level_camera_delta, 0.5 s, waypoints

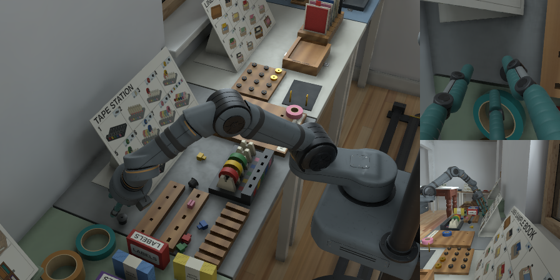R -265 1154 1020, -33 87 37, 93 24 28, 48. Base. Camera 1232, -1 67 74, 100 1 0

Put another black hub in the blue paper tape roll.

R500537499500498502500 B500500500
